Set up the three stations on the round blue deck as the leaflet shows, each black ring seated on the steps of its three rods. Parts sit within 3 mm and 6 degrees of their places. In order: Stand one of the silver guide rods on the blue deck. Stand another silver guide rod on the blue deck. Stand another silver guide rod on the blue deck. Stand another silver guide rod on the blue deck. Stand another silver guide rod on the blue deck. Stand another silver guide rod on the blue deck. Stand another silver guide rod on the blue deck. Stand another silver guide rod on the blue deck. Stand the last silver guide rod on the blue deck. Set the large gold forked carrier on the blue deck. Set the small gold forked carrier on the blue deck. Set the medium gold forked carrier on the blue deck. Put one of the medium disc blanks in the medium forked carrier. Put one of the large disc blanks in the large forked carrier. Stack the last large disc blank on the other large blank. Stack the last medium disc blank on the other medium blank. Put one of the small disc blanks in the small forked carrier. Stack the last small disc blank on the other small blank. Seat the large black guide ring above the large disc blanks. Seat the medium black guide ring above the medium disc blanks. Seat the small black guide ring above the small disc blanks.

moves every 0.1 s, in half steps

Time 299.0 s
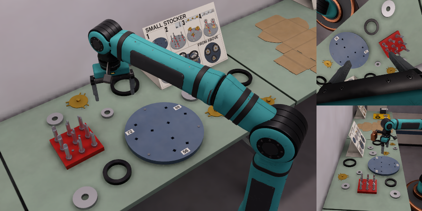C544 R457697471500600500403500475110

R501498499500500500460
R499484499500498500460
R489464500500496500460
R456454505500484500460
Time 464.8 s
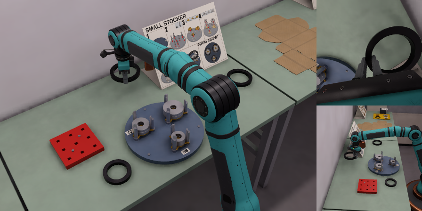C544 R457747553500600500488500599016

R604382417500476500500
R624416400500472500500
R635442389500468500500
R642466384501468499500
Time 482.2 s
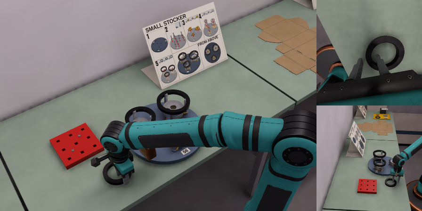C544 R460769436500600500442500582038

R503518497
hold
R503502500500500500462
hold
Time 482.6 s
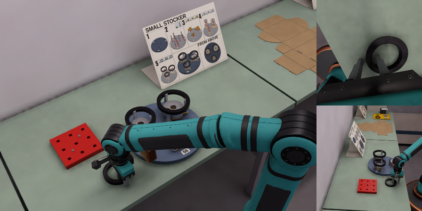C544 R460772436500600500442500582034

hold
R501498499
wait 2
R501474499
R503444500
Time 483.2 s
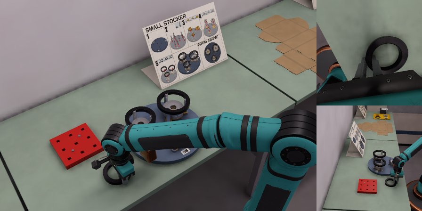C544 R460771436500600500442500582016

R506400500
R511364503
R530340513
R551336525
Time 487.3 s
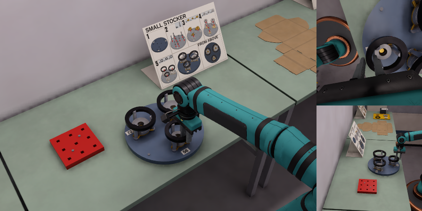C544 R519748467500600500442500582023

R494414494
R489378489
R480364483
R472368478
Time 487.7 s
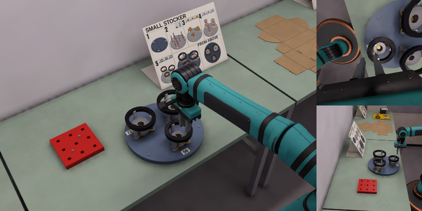C544 R517730465500600500442500582023

R472394478
R477422480500500500540
R486452486500500500540
R491470492500500500540
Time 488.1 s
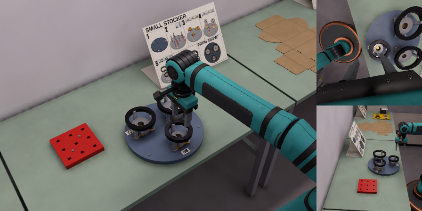C544 R514718462500600500442500582065

R494484494500500500540
R497492497499500501534
hold
hold
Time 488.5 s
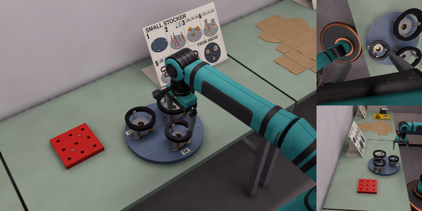C544 R513717462500600500442500582110

R500498497500500500500
hold
hold
hold
hold
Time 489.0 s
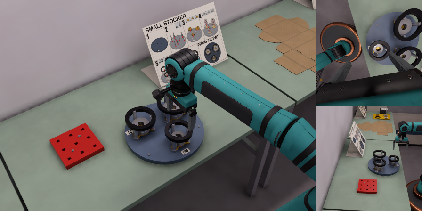C544 R513717462500600500442500582110

hold
hold
hold
hold
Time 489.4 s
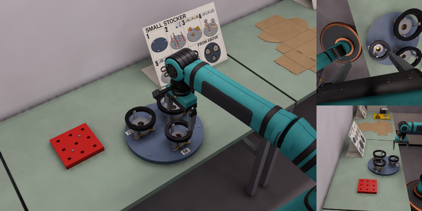C544 R513717462500600500442500582110

done
